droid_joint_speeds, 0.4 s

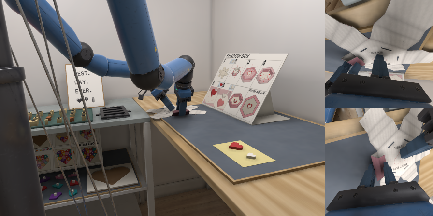R joints -3 15 82 12 -82 52, 585 -142 34, 25 22 -94, 71 62 33, 28. L joints -18 34 46 31 -60 -63, 639 -67 27, 21 -54 -82, 93 36 0, 0. Torso joints 716. Base. Camera -394 -588 307, 85 47 -23, 48 -88 -4

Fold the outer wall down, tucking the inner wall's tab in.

[-0.19, 0.39, -0.51, -0.34, -0.29, 0.19, 0.69, 0.00, 0.00, 0.00, 0.00, 0.00, 0.00, 1.00, 0.000, 0.000, 0.000, 0.000]
